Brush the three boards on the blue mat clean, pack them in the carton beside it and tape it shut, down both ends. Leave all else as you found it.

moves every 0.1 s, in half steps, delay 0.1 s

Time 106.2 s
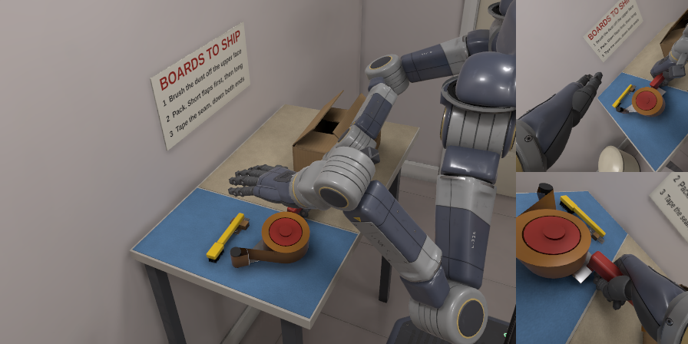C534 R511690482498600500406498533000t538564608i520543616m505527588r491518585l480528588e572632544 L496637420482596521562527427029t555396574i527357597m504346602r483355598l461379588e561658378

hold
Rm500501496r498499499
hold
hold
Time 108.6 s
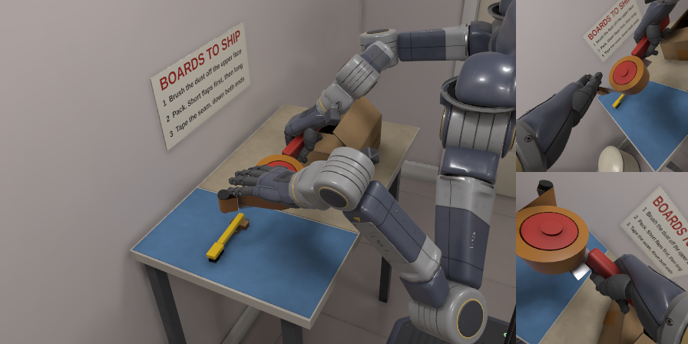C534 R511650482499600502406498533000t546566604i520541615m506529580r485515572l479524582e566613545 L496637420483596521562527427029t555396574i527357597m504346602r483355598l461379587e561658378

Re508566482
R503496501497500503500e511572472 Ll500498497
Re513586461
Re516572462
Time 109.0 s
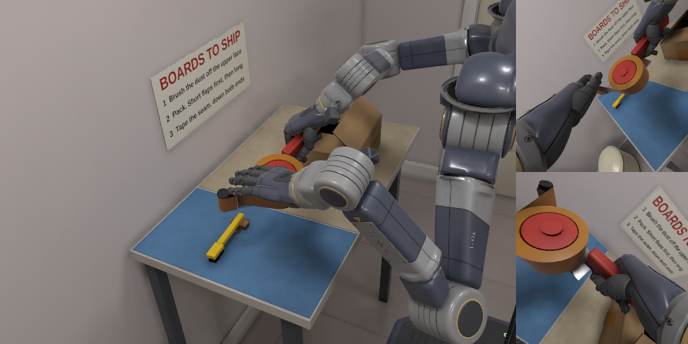C534 R511650482498600500406498533000t546566604i520541615m506529580r485515572l479524582e567623542 L496637420483596521562527427029t555396574i527357597m504346602r483355598l460379588e561658378

Re517574455
R508494510499498503500
R514484525503498507500
R523472549506494511500
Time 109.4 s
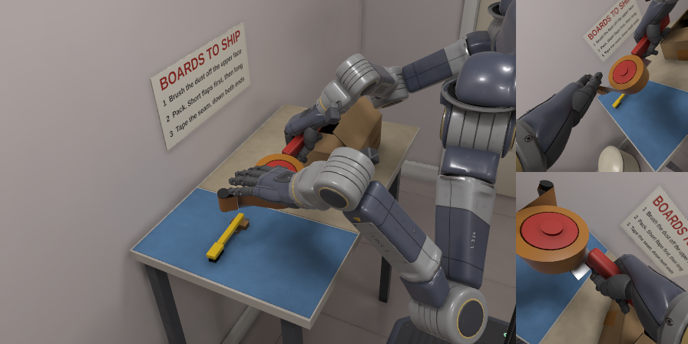C534 R511650483498600501405498532000t546566604i520541615m506529580r485515572l479524582e570635536 L496637420483596521562527427029t555396574i527357597m504346602r483355598l461379588e561658378

R530462570511490513500
R536454585513488517500e536496572
R539452586513488518500e542492578
R539452588515488518500
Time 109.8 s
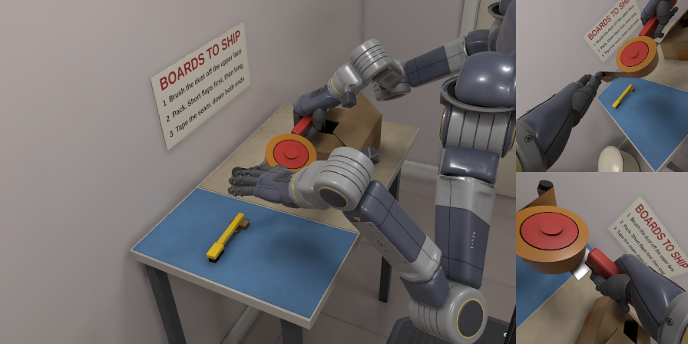C534 R516643497489599510404486525000t546566604i520541615m506529580r485515572l479524582e575635548 L496637420483596521562527427029t555396574i527357597m504346602r483355598l461379588e561658378

R539454588515488518500
R540456590515488516500 L508500510501502502500
R540460590513488517500e580504566 L514502527
R543464591513488517500 L522508554501506502500
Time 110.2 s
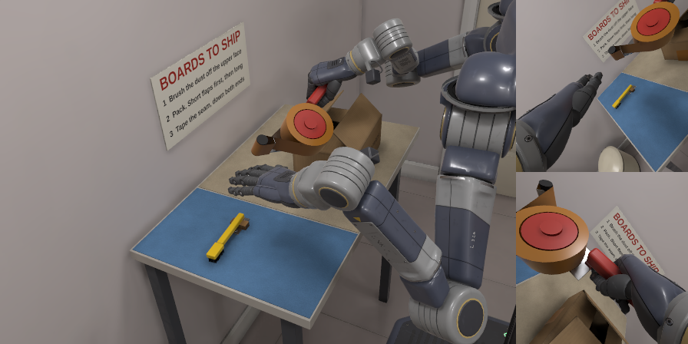C534 R523633517475594521405471513000t546566604i520541615m506529580r485515572l479524582e588635563 L497637421482596522562528426029t555396574i527357597m504346602r483355598l461379588e562658379

R545466592513488517500 L532510580503508501500
R547470591513490517500 L540512594503510501500
R548472593513490517500 L541514598503512503500
R548474593513488517500 L538514597503512503500e503520535
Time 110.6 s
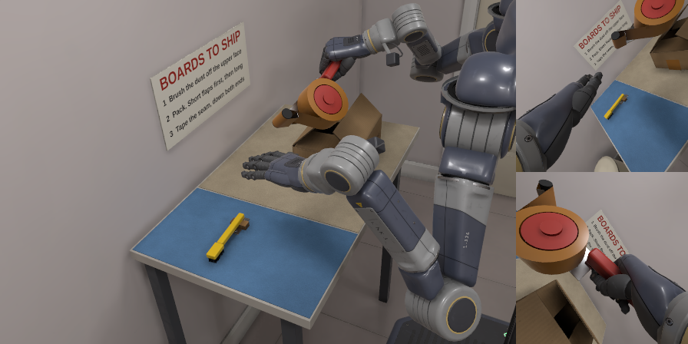C534 R532626538461587529409459501000t546566604i520541615m506529580r485516572l479524582e610639575 L503640437483596524557529423029t555396574i527357597m504346602r483355598l461379588e561663385

R548476593512488515500 L538514597503510503500e499516532
R548476593512490515500 L540514596503510503500e496516536
R548476593512490515500 L540516596503510503500e495516538
R548478593513488517500 L538518597505510502500e498514539
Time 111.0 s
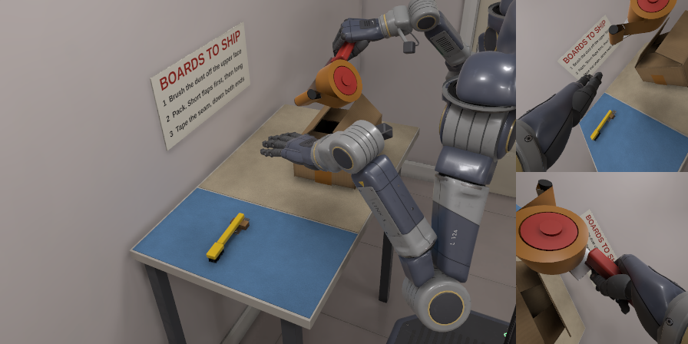C534 R541620559449579535414450487000t546566604i520541615m506529580r485516572l479524582e638647573 L511643459483595527550532420029t555396574i527357597m504346602r483355598l461379587e561667393

R546480594513488517500 L536518596505508502500e498514541
R546484594513490517500e550524458 L536520596505508502500e500514540
R546492594513490517500 L536522596506508504500e502512540
R544504595515488516500 L533526594506506504500
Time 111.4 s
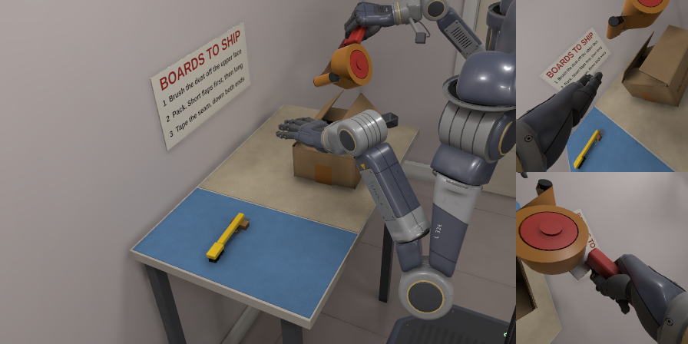C534 R551616580437568538422442474000t546566604i520541615m506529580r485516572l479524582e654653564 L518647480483594531544535417029t555396574i527357597m504346602r483355598l461379587e560670401

R541512593514488514500 L533526592505506502500
R539522592512488515500 L533528594507506502500
R538530590512488515500 L531530595508504504500
R537534588514490514500 L531530593506504504500
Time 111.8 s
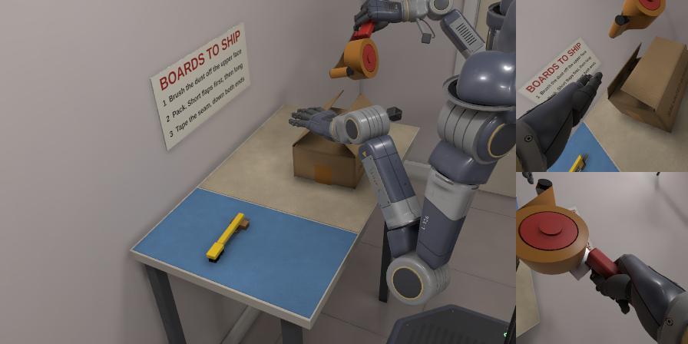C534 R559619602427555540432438461000t546566604i520541615m506529580r485516572l479524582e657657558 L526653502483592535539539417029t555396574i527357597m504346602r483355598l461378587e559671410

R535536587514490514500e489492515 L533528592506504504500e470494533
R533538588511488513500 L526532580507504502500e479496529
R536538589511490513500 L520540565507504502500e497500520
R531544576511492513500 L514548537l499497497
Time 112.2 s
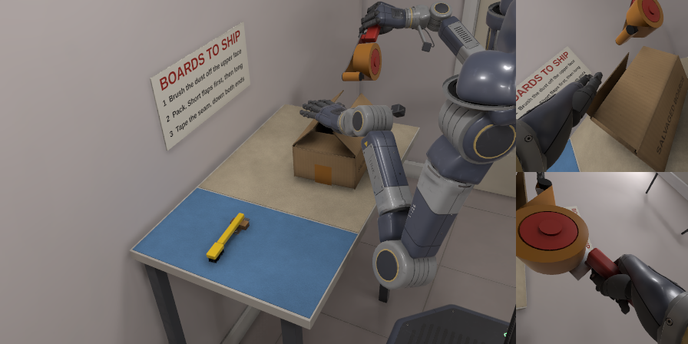C534 R567627623418542538443436449000t546566604i520541615m506529580r485516572l479524582e654657560 L532660523482590539535543417029t555396574i527357597m504346602r483355598l461378587e554671417

R522554560510492509500 L512554508
R513562534507494506500 L513554489
R504564511 L519550482t501500500i500501501l500500499
R498562494498500501500 L520542486t502501501i500501502l500501501
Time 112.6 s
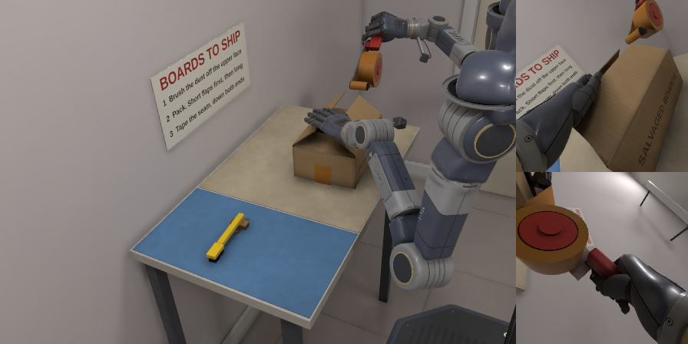C534 R571639637412532536452436440000t546566604i520541615m506529580r485516572l479524582e649653566 L535671527482589542535545418029t554395573i527356596m504346602r483355598l460376584e565674416

R496554489 L514532491
R495548487e500510489 L510530492
R495542487 L507534491t500501502
R496534489 L502532493
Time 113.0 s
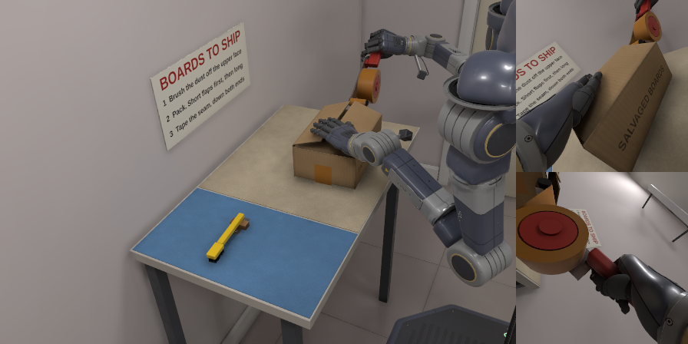C534 R570652635412531536453436439000t546566604i520541615m506529580r485516572l479524582e647656563 L539678526482589542535546418030t556396574i526354594m504347602r483355598l460377585e594675422

R497518493 L500524494
R500502496 Lm500500499
Li500504504r500500499
R501496497 Lm500501500
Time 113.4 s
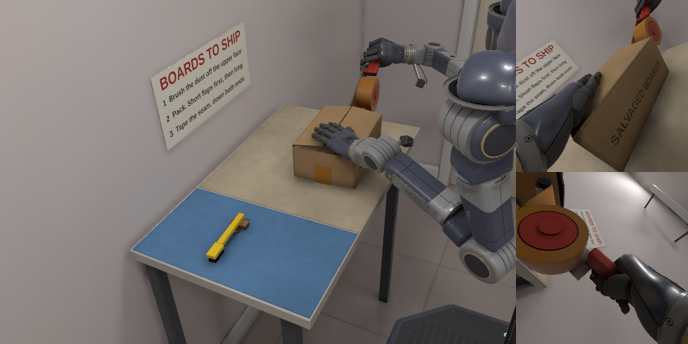C534 R570657634412531536452436439000t546566604i520541615m506529580r485516572l479524582e647657562 L539681526482588543535547419030t554395574i527354594m504346601r483355597l460377585e598674423

R501496497497500499500 Lt502502502i500504505m500501501
Li500504505r500500501
R501496497 Li500505506m500501502r500500501
R496502491 L500512494
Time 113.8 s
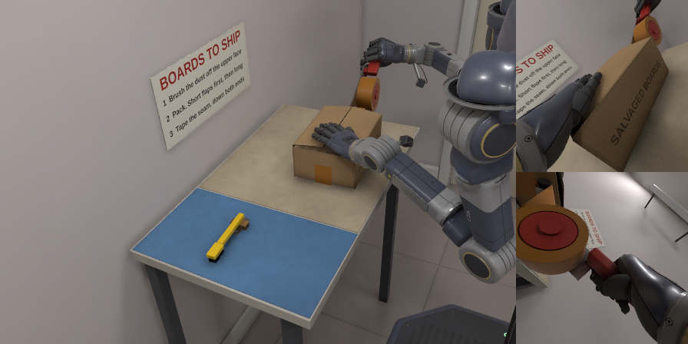C534 R570657634412531536452436440000t546566604i520541615m506529580r485516572l479524582e647657562 L539681526482589543535546419030t554395574i527355595m504346601r483355597l460377585e598674423

R489512481498502501500 L498518494t503502502i500505506m500500501
R486518473497504503500 L498520494
R484518470495502504500 L498522494i500505505
R486512475491502505500 L498522494t503502502i500504504
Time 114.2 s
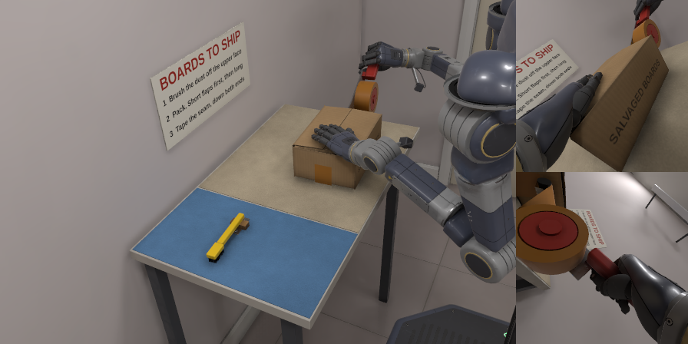C534 R568660631413531538452436440000t546566604i520541615m506529580r485516572l479524582e646660558 L539682526482588543535547419030t555396575i527356597m504346601r483355597l460377585e599674423

R492504484488500507500 Lm500501501
R496498489482500509500 Lt503502501m500499499
R494496489478500508500 Lt502502501
R494496489479498508500i500498499 Li499503504m500499498r499500500
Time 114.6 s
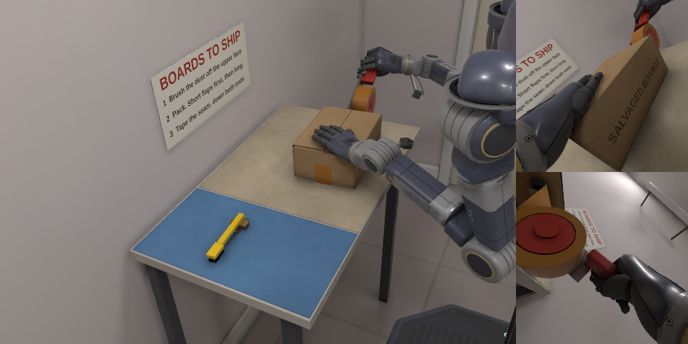C534 R567662628411529537454430445000t546564606i520539614m506529581r485516572l478524582e645663555 L539682526482588543535547419030t556396575i527357597m504346601r483355597l460377585e599674423

R494496489483500506500t498511493 Lm500502501
R496496489485500506500t498512492i500499500 Lt502501501
Ri500499499 Lt504502501i499503503m500504504r500501500
Ri500496497 Lt502501501m500500499
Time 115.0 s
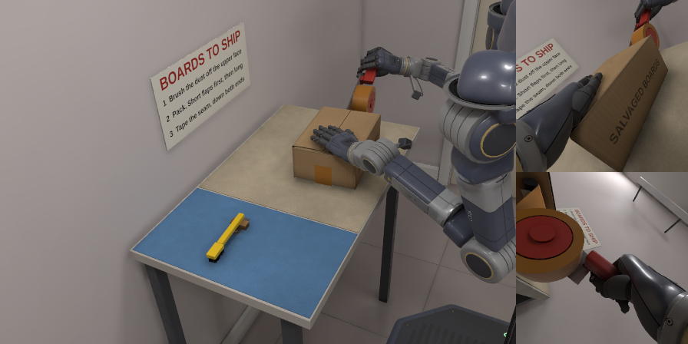C534 R566662628410528533458424450000t545562607i520538614m506529581r484517573l478524583e644663555 L538682526482588544535547419030t555397575i527357598m504347602r482354597l460377585e599674423

R494498489 Lt502501501
Lm501499498
R494492489 Lt501501500m502499498
R494482489 Lm502500497
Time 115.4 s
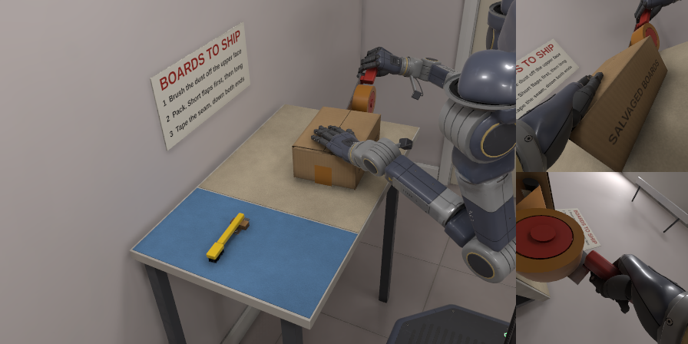C534 R566662628410528533458424450000t545562607i520537612m506529581r484517573l478524583e644663555 L539682526482588544535547419030t557397575i526357598m503347603r482355597l460377585e599674423

R494476489 Lt501501500i501502502r500500501
R496476489490502502500 Lt501500501m502500498
R496480489e507506491 Lm501499497
Lm500500501
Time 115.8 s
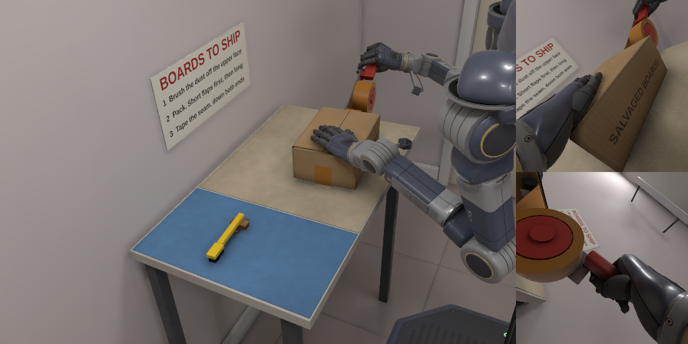C534 R566658628410528533458424450000t545562607i520537612m506529581r484517573l478525583e644663555 L538682526483588543535547419029t555396574i526357597m505346600r482355597l460377585e599674423

Lt502501501m499500502r501501501
Lm499500502
Lm499501502
R494490489 Li502502502
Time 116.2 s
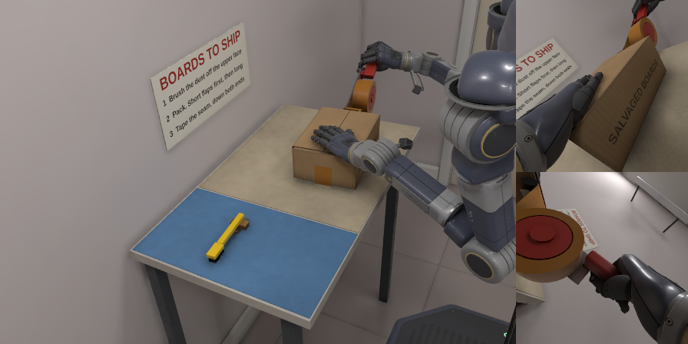C534 R566657628410528533458424450000t545562607i520537612m506529581r484517573l478525583e645663555 L539682526482588543535547419030t556396574i526357597m504346601r482355597l460377585e599674423

R494480489 Lt501501501
R496474489496502500500 Lr501501501
R496470489503502497500 Li502502502
R496468491507502495500
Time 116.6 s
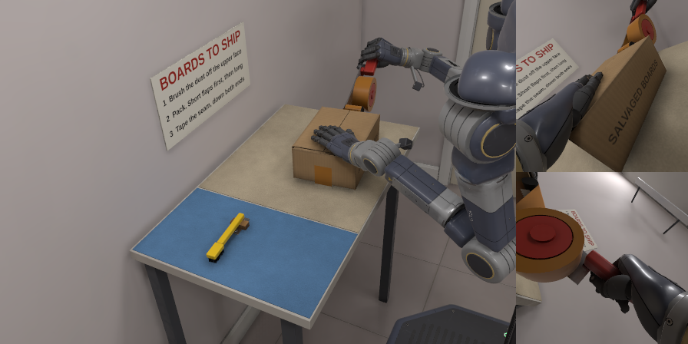C534 R566654627410529533457426448000t545562607i520537612m506529581r484517573l478525583e646663555 L539682526482588543535547419030t556396574i526357597m504346601r482355597l460377585e599674423

R497466493508502493500 Li502502502
R497464493512502491500 Li502502503m501501501
R497458493514502493500i500496497
R494448485519500489500e515488511 Lt500501501r500502502
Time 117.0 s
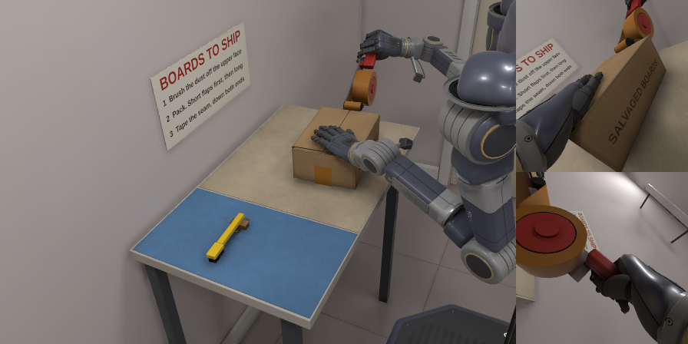C534 R565647626412530537453435441000t546564605i520538613m506529581r484517573l478525583e647662556 L539682526482588543535547419030t556396574i527356597m504346601r483355597l460377585e599674423

R490436480525500486500e519482516 Li501502502m500501502
R488432473527500486500t497509494e516484515 Li501503502
R482438464529500485500e512486515
R480444458529500485500 Lt501500501i500502502m500502502r500502503
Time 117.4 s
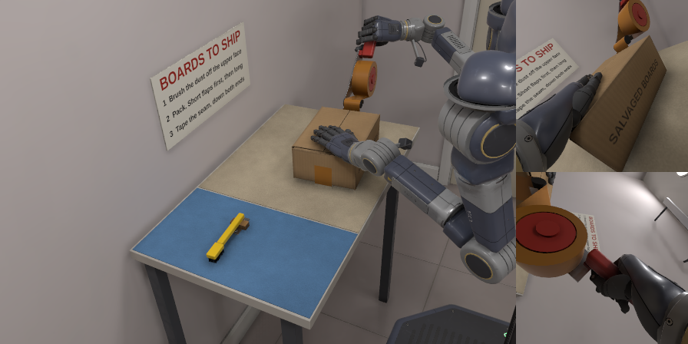C534 R563634622415530543447453429000t546565605i520537612m506529581r484516573l478525583e650659559 L539682526482588543535547419030t555396574i528357597m505346602r483355597l460377585e599674423

R481448454529500485500
R480450452530498484500 Lt501501500r500502502
R478452453530498484500 Lt501501501i500503503m500501501
R476454453529498485500 Lt501501501i500502503
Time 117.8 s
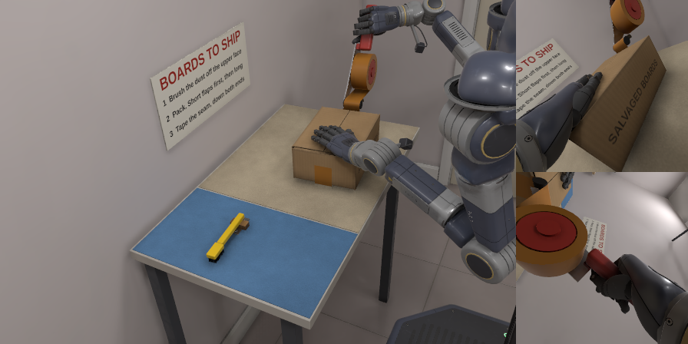C534 R558623612418529550444478420000t546565605i520538612m506529581r484516573l478524583e652656561 L539682526482588543535547419029t554396574i527357597m504346602r482355597l460377585e599674423

R478452453529500485500e511468530 Lm500502502
R477458449530500484500e511466530 Lm500502502r500502503
R474468443530500484500e504468528 Li500502502
R471478438530498484500e499470526 Li500501501
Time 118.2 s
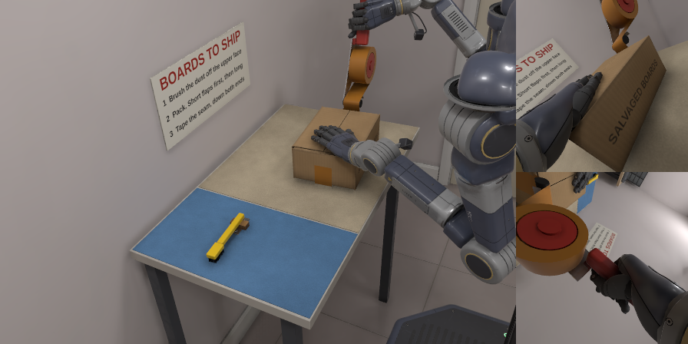C534 R553614602421525556443504418000t546565605i520538612m506529580r484516572l478524583e654650567 L539682526482588543535547419029t555396574i527357597m504346602r482355597l460377585e599674423

R470484437530498482500 Lt502501501
R471488434530500482500 Li500502502
R471490434530500484500
R469490435530500484500 Lt502501500r501502502
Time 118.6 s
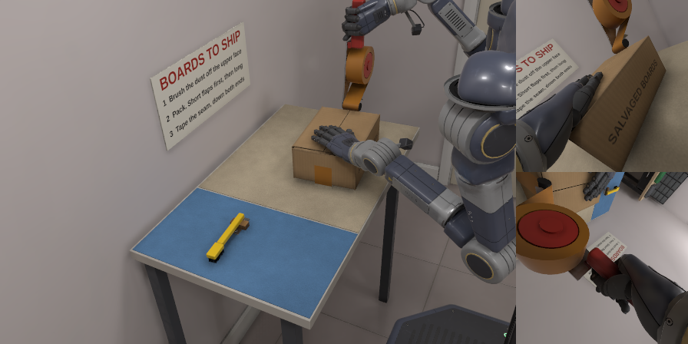C534 R547611588424520562445530422000t545566604i520538612m506529580r484516572l478524582e652643573 L539682526482588543535547419030t556396574i527357597m504347602r482355598l460377585e599674423

R468490433530500484500
R468490433530500484500 Lt501501501
R472492436530500482500 Lt501501501
R477494449525500486500
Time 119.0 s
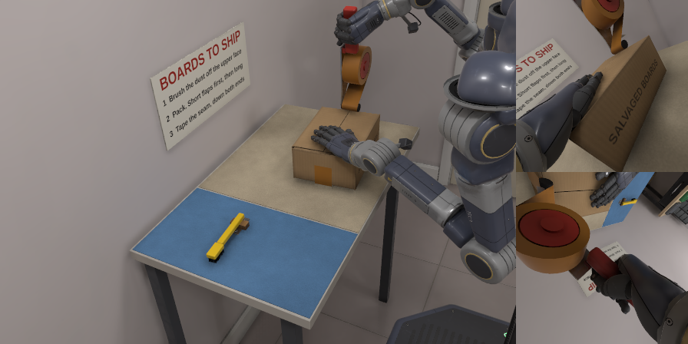C534 R540609574426513566450554432000t545566604i520538612m506529580r484516572l478524582e645633581 L539682526482588543535547419029t556396574i527357597m505347602r482355597l460377585e599674423

R485494465516500492500 Lm500502502
R492494479509500495500
hold
R501498497501498497500 Li499502502
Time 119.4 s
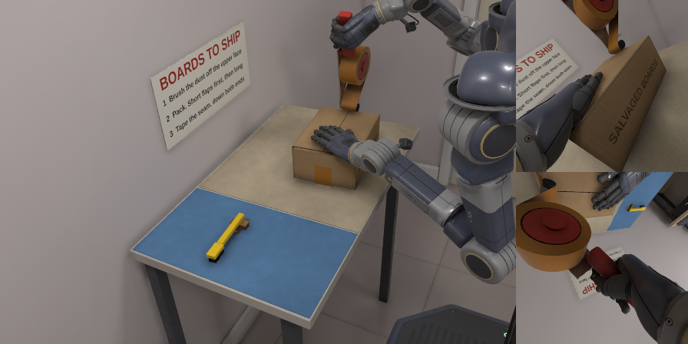C534 R537608568427510567453563439000t545567604i520539613m506529580r484516572l478524582e636625585 L539682526482588543535547419029t556396574i527357597m505347602r482355597l460377585e599674423

Lt501501501m500502503
R500498500501500497500
R497500497502498495500
R493502492504494494500
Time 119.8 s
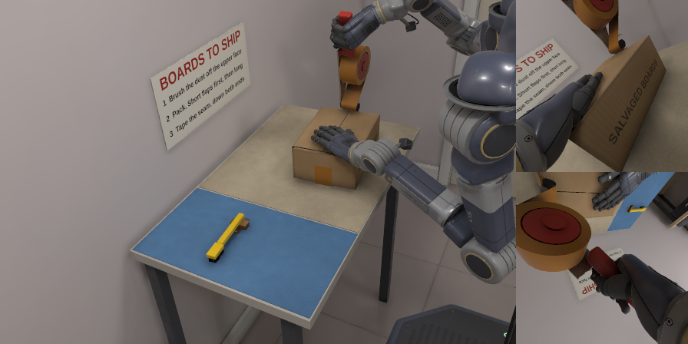C534 R537608568426510567453564439000t545567604i520539613m506529580r484516572l478524582e636625585 L539682526482588543535547419029t556396574i527357597m504346602r482355597l460377585e599674423

R488506490505488492500 Lm500501502
R482510487507486489500e492486507
R484512485505488492500e491488505 Lm500502502
R489512483e493498503 Lm500503503
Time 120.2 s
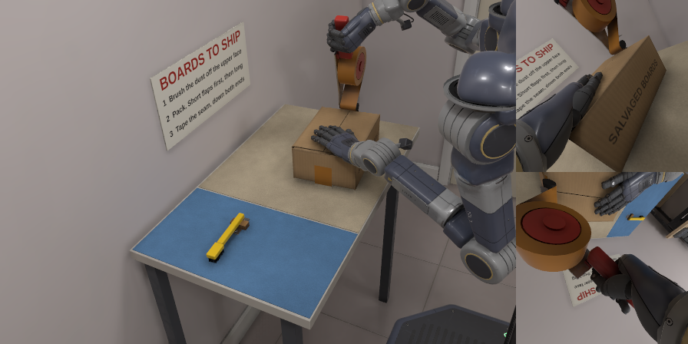C534 R534610566421511561462569438000t545567604i520539613m506529580r484516572l478524582e635623586 L539682526482588543535547419030t556396574i527357597m504346602r482355597l460377585e599674423

R495510487e494500500
R499508492501500497500 Lm500501501r500501502
R501506497 Lm500502502
hold
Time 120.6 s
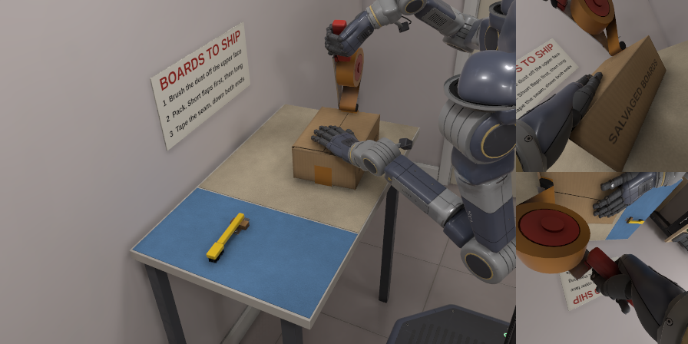C534 R532611563420511559464570438000t545566604i520538612m506529580r484516572l478524582e633623586 L539682526482588543535547419029t556396574i527357597m504346602r482355597l460377585e599673423

Lt501501501r500504504
L502508495r501505505
L507494491496498500500r500504504
R497504493 L527478486r500501501
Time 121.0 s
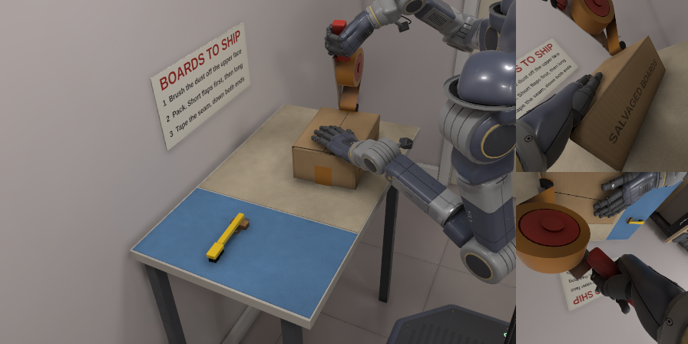C534 R532611564420512559464570438000t545566604i520538612m506529580r484516572l478524582e633622586 L539682525482589542535546418029t556396575i526357597m504347602r482356598l460377585e598674423

R492504479 L555466477498504501500i500501502
R487502464 L576470469499510503500t499499499i500499499m500499499r500498497
R482500453 L588488467498516501500i501498498
R478500448 L577498471500514500500m500498498
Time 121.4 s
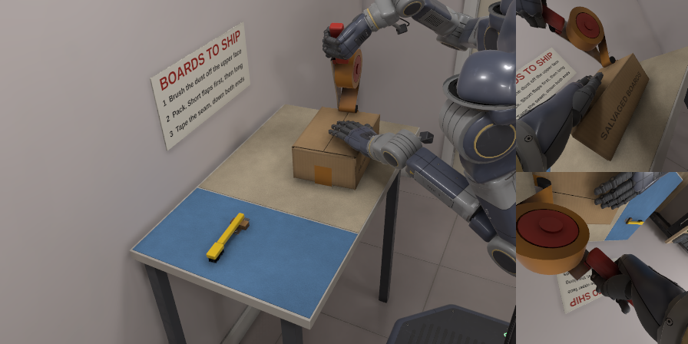C534 R530611559420512559465571439000t545566605i520537612m506529580r484516572l478524582e629621586 L552676521483589542531545416029t556396575i526358598m504348603r482356599l460377585e611670421

R477502449 L552500480500510500500m500499499
R475502452 L528500489
R476502453 L511502496
R478500453
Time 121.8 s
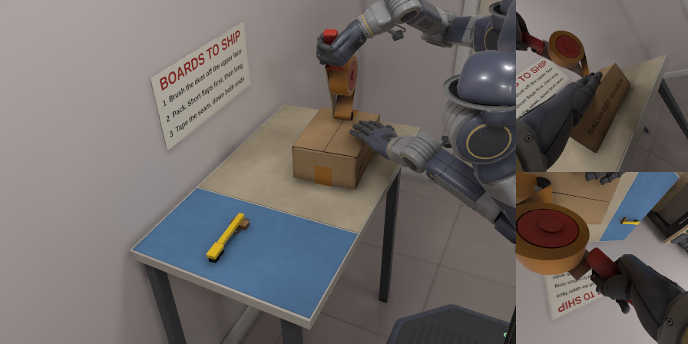C534 R525611548420512560465571439000t545566605i520537612m506529580r484516572l478524582e617618586 L563676518486589543526545415029t555396574i527356597m504346602r482356597l460377585e620664414

R477500451 L501500497500502500500
R477502451498500501500
R477502451
R479500450
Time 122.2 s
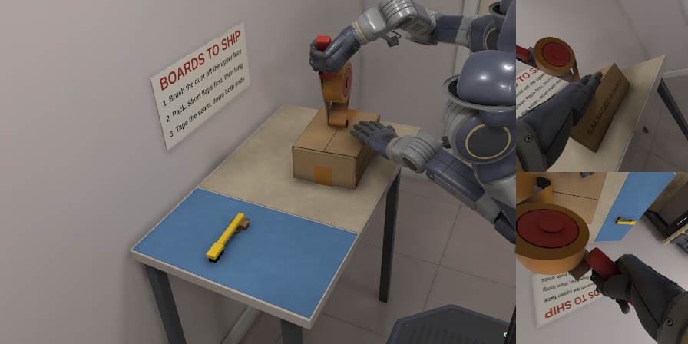C534 R519612538421512560465571439000t545566605i520537612m506529580r484516572l478524582e605614582 L563677517486589543525545414029t555396574i527356597m504346602r482356597l460377585e620664414

R479500450
R478502453
R478502453
R478500453
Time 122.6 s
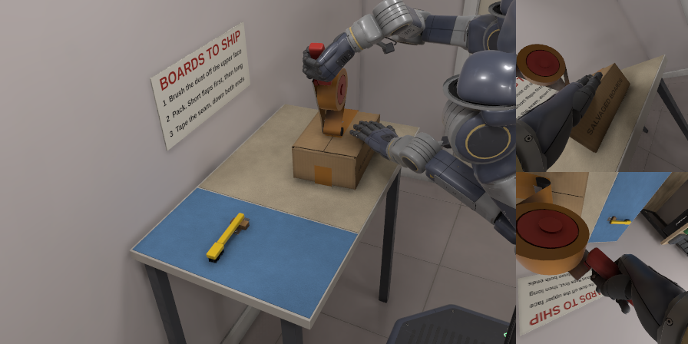C534 R515612528421512560465571439000t545566605i520537612m506529580r484516572l478524582e593611577 L563677517486589543525545414029t555396574i527356597m504346602r482356597l460377585e620664414

R478500453
R479502456
R482502464
R491500476
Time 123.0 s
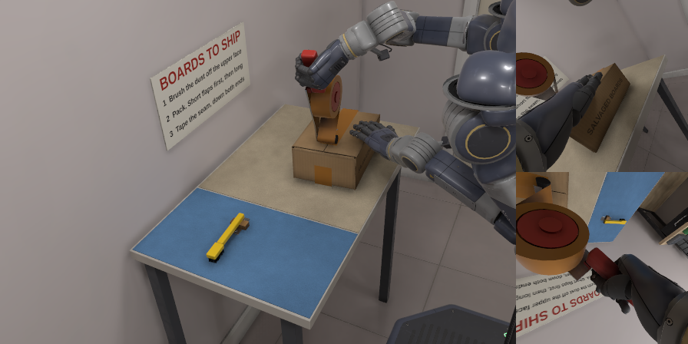C534 R510612519421512560465571439000t545565605i520537612m506529580r484516572l478524582e584609570 L563677517486589543525545414029t555396574i527356597m504346602r482356597l460377585e620664414

R496500489
hold
hold
R503500501
hold
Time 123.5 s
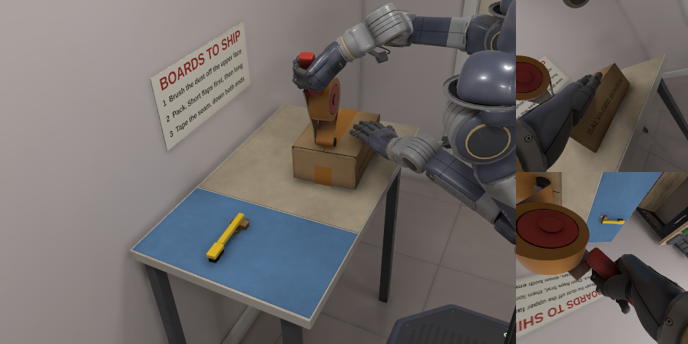C534 R509612516421512560465571439000t545566605i520537612m506529580r484516572l478524582e581608567 L563677517486589543525545414029t555396574i527356597m504346602r482356597l460377585e620664414

hold
hold
L499500498
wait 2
R501502497
R496500489
R490500480e488496490
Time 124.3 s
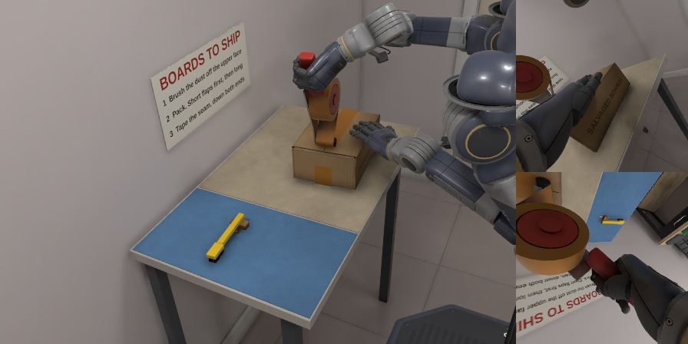C534 R509612516421512560465571439000t545565605i520537612m506529580r484516572l478524582e581609567 L562677517486589543525545414029t555396574i527356597m504346602r482356597l460377585e619664414

R487500471e480496480
R487502464e476494475 L500498500e505498507
R487502464504502500500 L495498508500498500500e499500513
R489502466510502498500 L485500523500494500500
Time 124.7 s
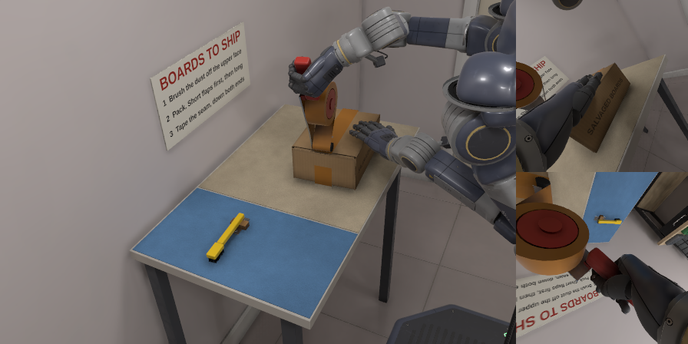C534 R506612510421512560465571439000t545566605i520537612m506529580r484516572l478524582e576607563 L562676518487589543525545414029t555396574i527356597m504346602r482356597l460377585e620665415

R493504469511502496500 L472502545500492500500
R493500469513500495500t498505497r498499494 L461500562502490499500
R492506467517500494500i500494497 L455500568500488500500e458518571
R488512462520500490500r498499493 L455502568500488500500e481502582
